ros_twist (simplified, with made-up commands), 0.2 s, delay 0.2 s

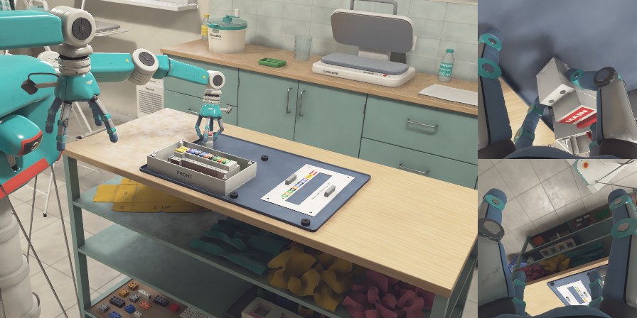R 392 -150 367, 0 0 -100, 0 100 0, 126, tips 0 -73 123, 72 0 123, 0 72 123, -72 0 123. L 395 698 41, 1 -26 -97, 99 16 -3, 29, tips 0 21 122, 76 0 122, 0 -21 122, -75 0 122. Base. Camera 941 -1024 756, -22 89 -40, 97 26 4

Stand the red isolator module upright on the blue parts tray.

right_twist: {linear: {x: 0.000, y: 0.000, z: 0.000}, angular: {x: 0.00, y: 0.00, z: 0.00}}
right_gripper: {position: 0.126}
right_thumb: {thumb_x: 0.000, thumb_y: 0.000, thumb_z: 0.000}
right_index: {index_x: 0.000, index_y: 0.000, index_z: 0.000}
right_middle: {middle_x: 0.000, middle_y: 0.000, middle_z: 0.000}
right_ring: {ring_x: 0.000, ring_y: 0.000, ring_z: 0.000}
left_twist: {linear: {x: 0.000, y: 0.000, z: 0.000}, angular: {x: 0.00, y: 0.00, z: 0.00}}
left_gripper: {position: 0.014}
left_thumb: {thumb_x: 0.000, thumb_y: 0.091, thumb_z: 0.061}
left_index: {index_x: 0.000, index_y: 0.000, index_z: 0.000}
left_middle: {middle_x: 0.000, middle_y: -0.121, middle_z: 0.090}
left_ring: {ring_x: 0.000, ring_y: 0.000, ring_z: 0.000}
cmd_vel: {linear: {x: 0.000, y: 0.000}, angular: {z: 0.00}}
